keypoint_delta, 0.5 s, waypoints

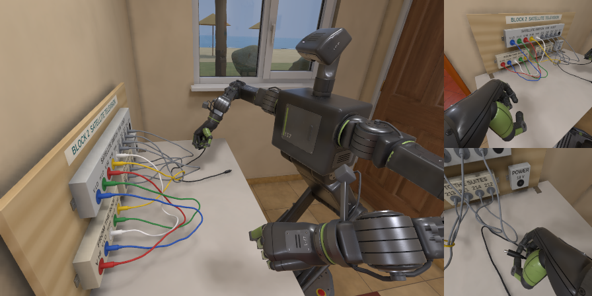R -77 467 903, 5 81 -58, -83 36 42, 1, tips 17 35 106, 19 57 108, 7 45 62, -10 43 55, -22 42 50. L 120 383 334, 2 82 57, 100 0 -3, 10, tips 17 -29 106, 17 -65 108, 6 -44 74, -10 -40 66, -22 -39 60. Base. Camera 574, 1 45 89, 100 -3 0

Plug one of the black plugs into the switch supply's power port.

R443509586447492490463492495t502510495i501492496m500500501r499500500l500500500 L501500500504499501495499501t499500500i500500500m500500500r500500500l500500500
